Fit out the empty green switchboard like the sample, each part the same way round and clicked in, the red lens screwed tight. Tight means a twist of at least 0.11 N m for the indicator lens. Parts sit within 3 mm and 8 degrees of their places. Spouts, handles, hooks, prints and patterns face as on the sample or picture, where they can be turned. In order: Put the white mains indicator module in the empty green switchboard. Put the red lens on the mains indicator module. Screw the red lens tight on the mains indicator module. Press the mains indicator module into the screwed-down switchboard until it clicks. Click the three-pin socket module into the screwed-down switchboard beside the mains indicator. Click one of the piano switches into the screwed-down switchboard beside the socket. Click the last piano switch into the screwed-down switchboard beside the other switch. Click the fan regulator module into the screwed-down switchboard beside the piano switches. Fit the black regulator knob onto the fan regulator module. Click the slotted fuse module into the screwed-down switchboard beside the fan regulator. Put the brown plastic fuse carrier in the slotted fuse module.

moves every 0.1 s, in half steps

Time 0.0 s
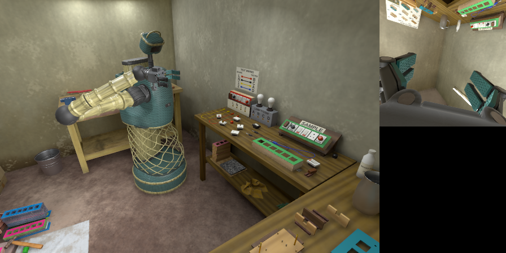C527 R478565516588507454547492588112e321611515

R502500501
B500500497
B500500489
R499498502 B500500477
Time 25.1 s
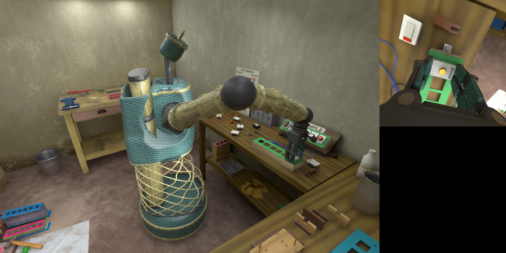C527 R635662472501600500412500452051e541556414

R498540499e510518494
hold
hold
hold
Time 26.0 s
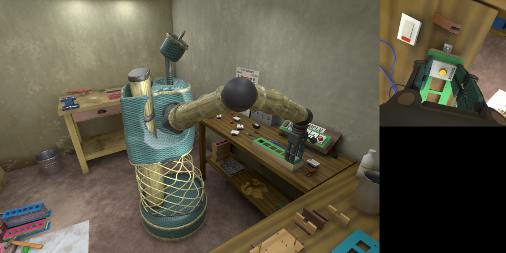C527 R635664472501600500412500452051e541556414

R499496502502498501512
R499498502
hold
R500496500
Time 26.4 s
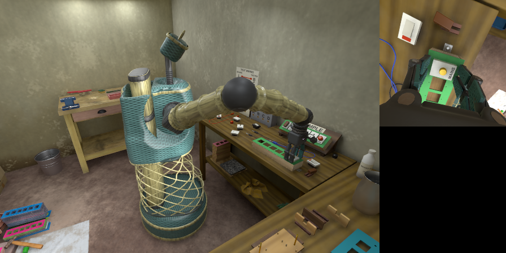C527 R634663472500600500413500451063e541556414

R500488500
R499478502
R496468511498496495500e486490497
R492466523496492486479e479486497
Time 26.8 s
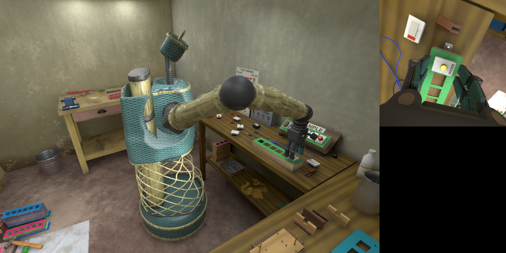C527 R634658474503600500414503449063e539555414

R483478548493482476500e476476502
R473490572490472465500e476470507
R465496595490466460500e484464516
R459498610492464461500e495460529
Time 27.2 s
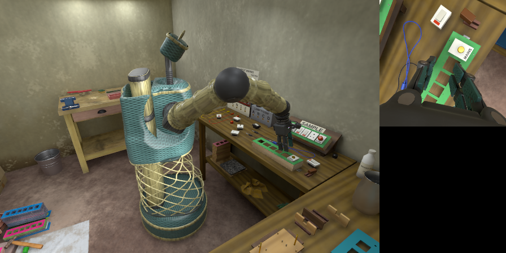C527 R628656490529595496430519432042e535549416

R455500617493464471500e512462541
R454500619495464484500e526466549
R455500617497464494500e536468554
R455500617496464500500e541472557
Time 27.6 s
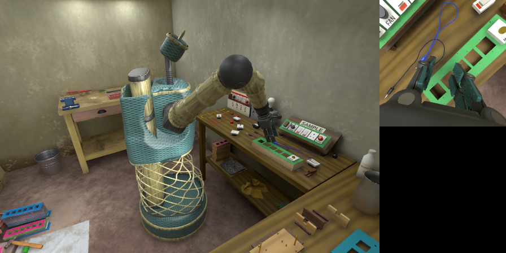C527 R618656516541591502453523415042e540540427

R454500619496462500500
R454502619497462501500
R455500617497464501500e544478573
R455500617497464501500e546482574
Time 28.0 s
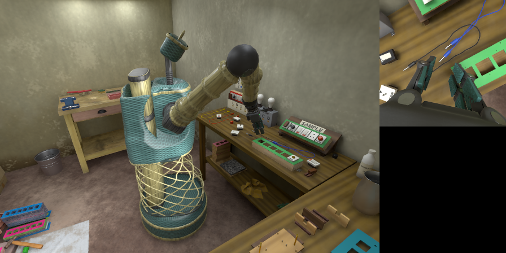C527 R608656542539591510478519404042e549534443

R454500619497462501500e543482579
R454500619497464501500e540484584
R454500619497464501500e538488588
R455500617497462501500e538490588
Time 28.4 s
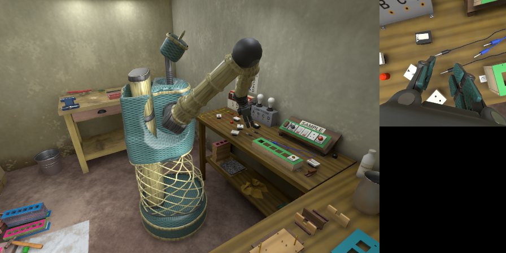C527 R597656567536592517505516401042e558529462

R455500617497462501500e537494589
R455500617495464504500e536500591
R454500619488464514500e545514596
R455500617480464523500e556532596
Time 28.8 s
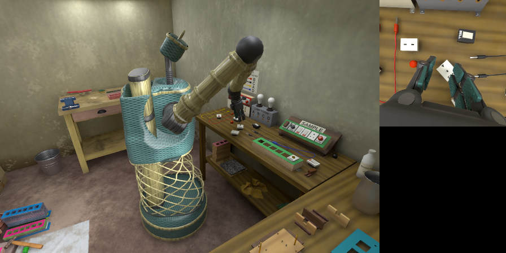C527 R587656593525595518531510406042e566529483

R459502610474464529500e566550594
R462504596472466530500e566560592
R469508572476472526500e555556579
R479512546485480519500
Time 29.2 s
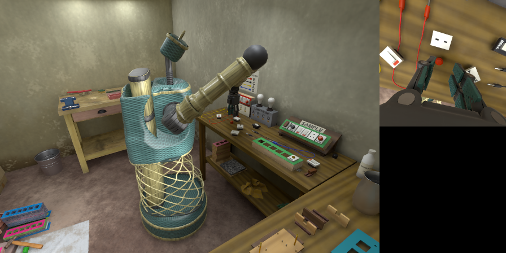C527 R580657611503600502551500414042e578540503

R491516520492490509500
R496518507
R499516502
R500514500
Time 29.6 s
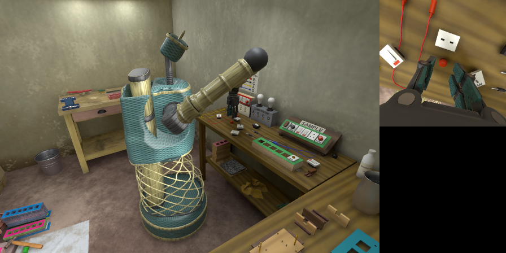C527 R579661613500600500553500415042e581543508

hold
R500504500
R500502500
hold
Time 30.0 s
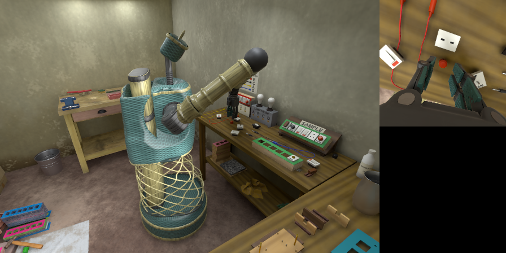C527 R579662612500600500553500415042e581543509

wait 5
R501500498
hold
R500500500
hold
hold
R500504500
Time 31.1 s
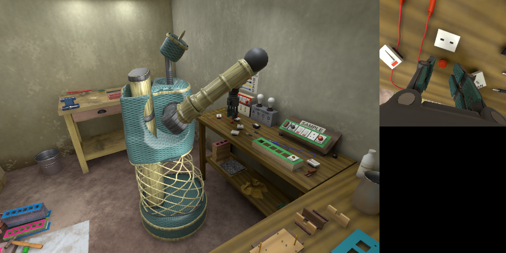C527 R579662612500600500553500415042e581543509

R500510500
R500522500e510514506
R502534501
R502540501
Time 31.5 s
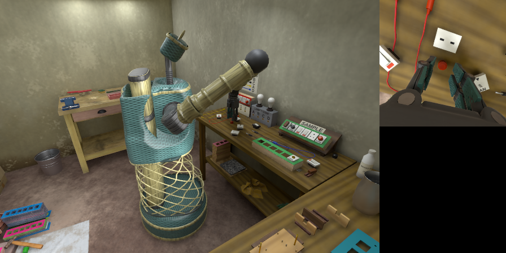C527 R579667612500600500553500415042e583546510

R500536500
R498526499
R500514500
hold
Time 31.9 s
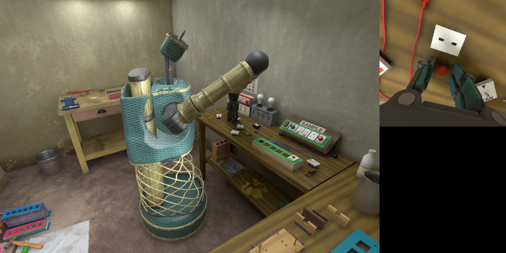C527 R579673612500600500553500415042e584547513

hold
R498500499500500500475
hold
hold
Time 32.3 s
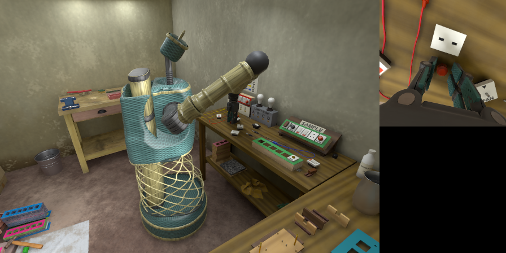C527 R579673612500600500553500415026e584548513

hold
hold
hold
R499490502e502504492
R500478500500498500500e499498486
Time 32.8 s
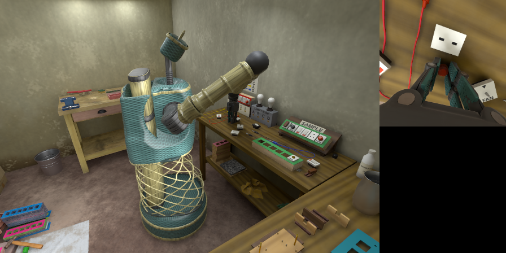C527 R579672612500600500553500415022e585548512

R505452491504492497500e487480465
R510430478508482491500e477466439
R519422453514466478500e465460403
R530430430518450469500e458464371
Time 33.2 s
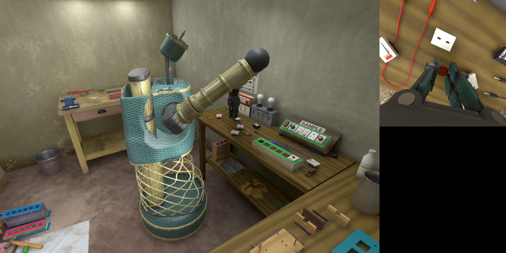C527 R582659607508599507565500424022e580541499

R538452407513440461500e456474358
R544476392506438457500e456488361
R546492388494438462500e458500374
R546498386481440469500e459508385
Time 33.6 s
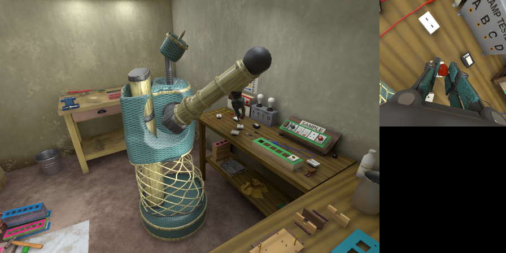C527 R590652588528594520588483456022e570539468

R547500384472440475500e459512397
R547500384468440480500e456514402
R547500384466442483500e456516411
R548502382462442486500e452518414
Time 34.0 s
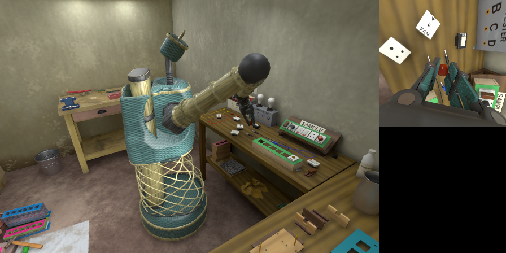C527 R601652559537592517592461510022e561543445

R548500382461442487500e452520418
R547500384462442490500e450522422
R547500384464442491500e450524426
R548500382461440492500e448526430
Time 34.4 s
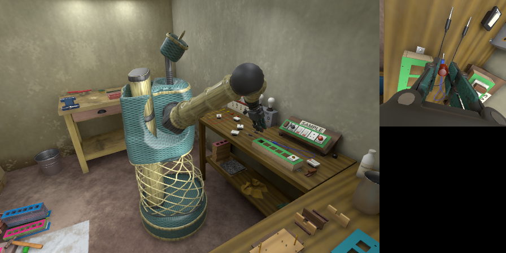C527 R611652533539592509572464559022e550549427

R547498384460440494500e451528436
R547500384461442496500e451530440
R548500385463444500500e454528447
R545500387465444506500e459528454
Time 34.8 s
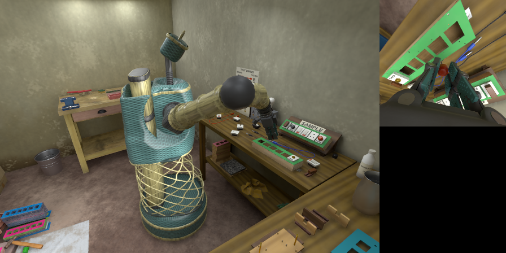C527 R621652508539592501536483592022e539556413

R540498399470446513500e470526463
R536498408477452521500e484524475
R534500414482454529500e497530480
R532500419486452533500e509548480
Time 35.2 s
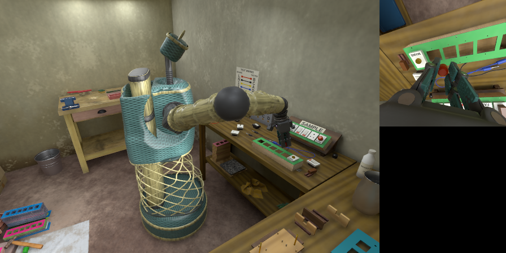C527 R629652487526596498499502600022e534563405

R530500423491450536500e519548486
R523502438498456533500e522528498
R517502457501466526500e522514506
R508504477500480516500
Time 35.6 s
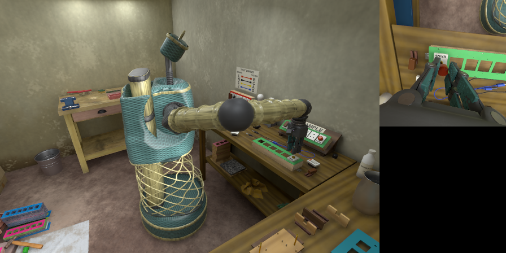C527 R634653473503600501467500594022e538570403

R505504491499492506500
R500506500
R499504502
hold
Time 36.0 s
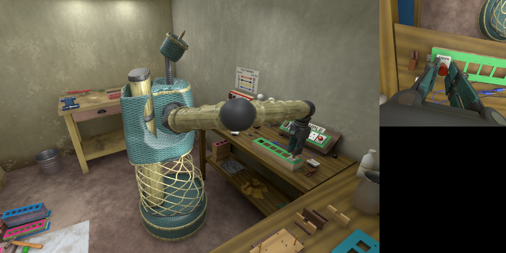C527 R634654472500600500463500593022e539571404

R500502500
hold
hold
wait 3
R501498503
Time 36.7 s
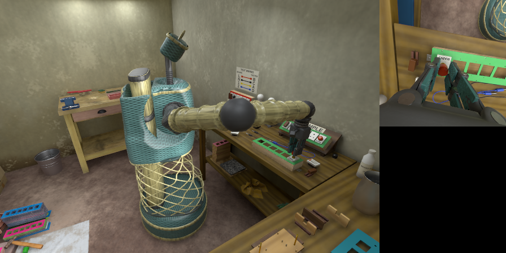C527 R635655472500600500463500593022e539571404

hold
R499498502
hold
hold
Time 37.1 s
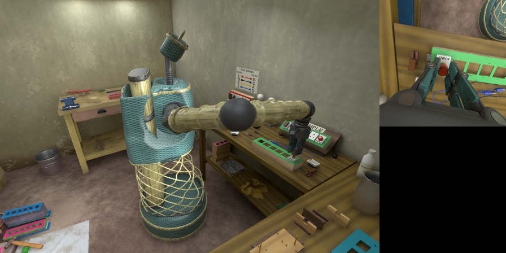C527 R634654472500600500463500593022e539571404

R499504502500496500500
R499510502500494500500
R499514502500494500500
R500516500
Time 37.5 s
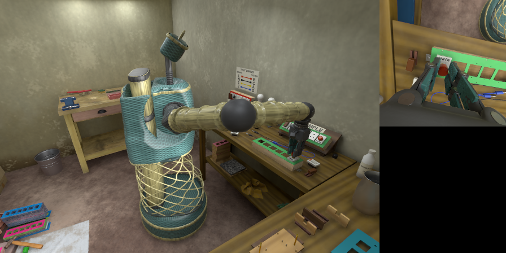C527 R634657472500600500460500592022e539571404

R500514500
R497514501
R497514501
R499512502
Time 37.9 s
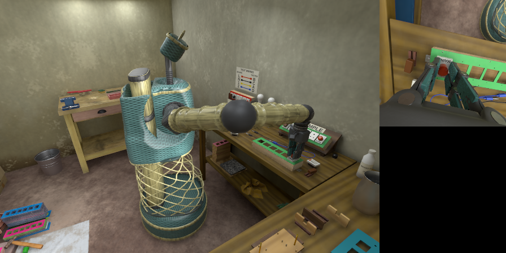C527 R634659472500600500460500592022e540572404

R499512502
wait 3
R499508502
R499504502
R499496502
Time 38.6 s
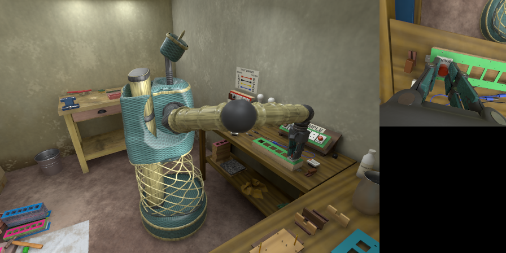C527 R635659472500600500460500592022e540572404

R499484502
R499474502
R499466502
R498466503
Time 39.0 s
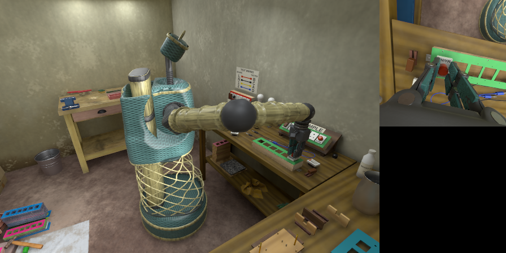C527 R635656472500600500460500592022e539571404

Re497504496
R501502498
hold
R499496502
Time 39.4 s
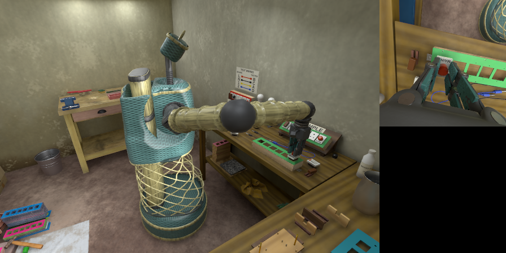C527 R634655472500600500460500592022e539571404

hold
hold
hold
hold
hold
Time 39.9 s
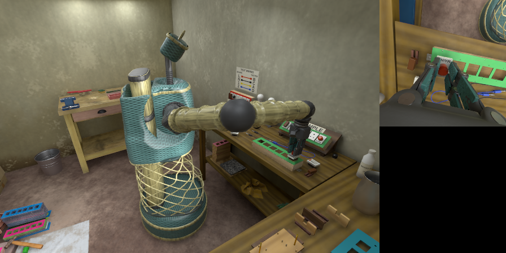C527 R634654472500600500460500592022e539571404

R499504502
R499508502
R500512500
R500514500
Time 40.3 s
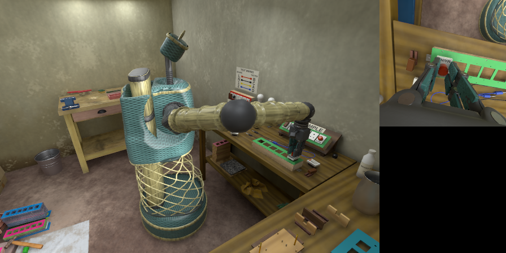C527 R634656472500600500460500592022e539572404

R499516502
R499516502
R499514502
R499514502
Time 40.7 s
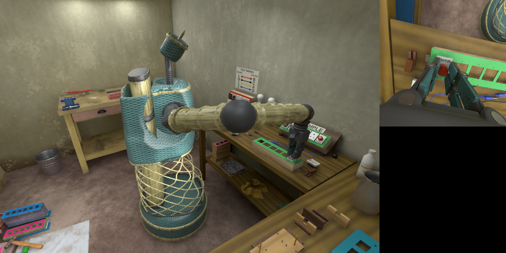C527 R634659472500600500460500592022e540572404

hold
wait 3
R498510499
R498506499
R500496500
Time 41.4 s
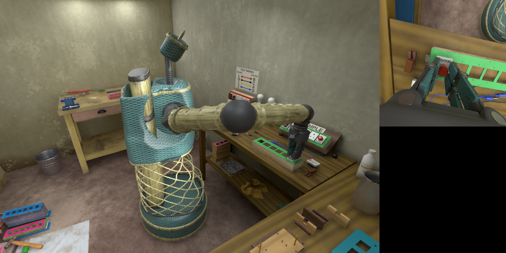C527 R634659472500600500460500592022e540572404

R499486502
R499476502
R499474502
R499482502
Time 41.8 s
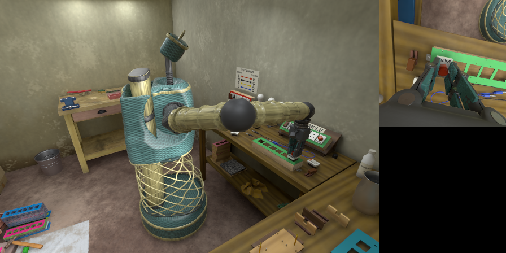C527 R634655472500600500460500592022e539571404

R500492500
R500496500
hold
hold
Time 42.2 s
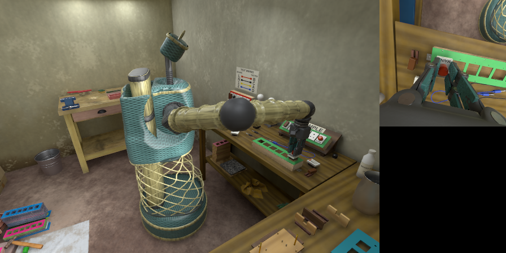C527 R634654472500600500460500592022e539570404

hold
R499502502
R499504502
R500508500
R500510500
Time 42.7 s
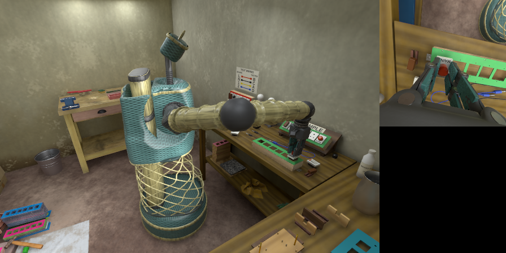C527 R634655472500600500460500592022e539571404

R499512502
R499512502
R499510502
R499510502e502510497
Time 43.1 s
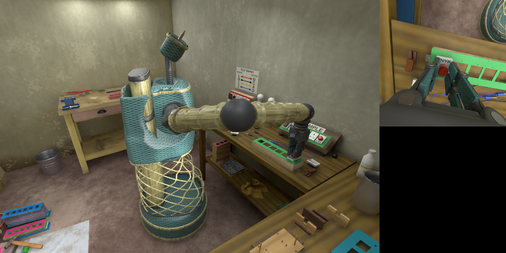C527 R634658472500600500460500592022e539571404

R500508500
R500506500500498500500
hold
hold
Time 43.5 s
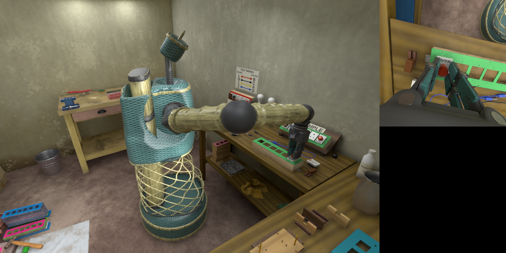C527 R634659472500600500459500591022e540572404

R499504502500516500500
R499504502500538500500
R499504502500566500500
R499504502500590500500e501484507
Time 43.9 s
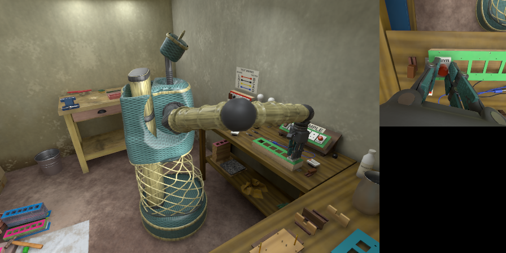C527 R634659472500600500486500599022e540570405

R499504502500602500500
R499504502500604500500e502478513
R499504502499604502500
R499504502499604502500e502474517
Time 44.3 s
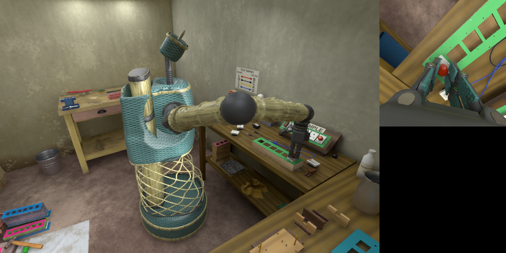C527 R634659472500600500559500581022e540565407

R499504502500604500500
R497504501500606500500e501470519
R499504502499606502500
R499504502499606502500e504464525
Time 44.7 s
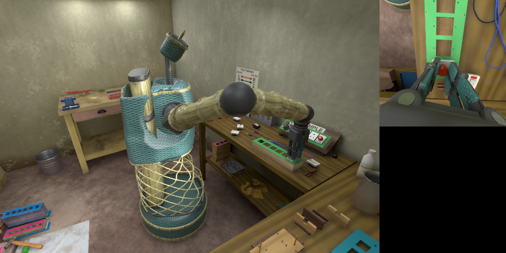C527 R634659472500600500599500516022e540559411

R499504502500610500500
R497504501500610500500e503462531
R499504502499610502500
R499504502499608502500e506456538
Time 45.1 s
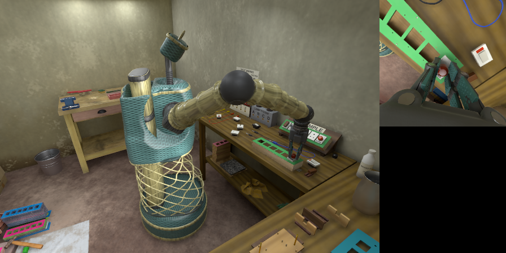C527 R635659472500600500579500439022e540550418

R497504501499590502500
R498504499500562500500
R499504502500544500500
R499504502499538502500e505486516
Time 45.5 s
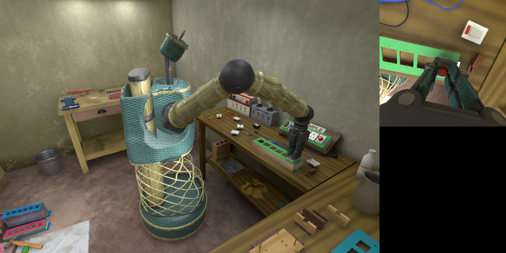C527 R634659472501600500538500408022e541543424

R499504502499536502500
R498504499500536500500
R497504501500556500500
R499504502499584502500e508464548
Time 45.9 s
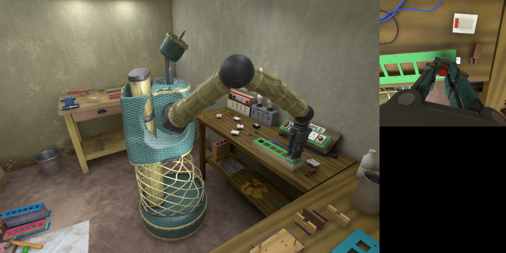C527 R634659472501600500506500400022e541539429

R499504502499602502500
R499504502500610500500e512452569
R497504501500610500500
R497504501499608502500e515456579
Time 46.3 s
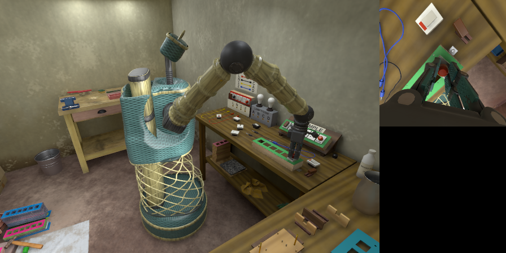C527 R635659472501600501433501425022e543529443

R497504501499608502500
R497504501499610502500e517462588
R497504501499610502500
R497504501499610502500e520472591
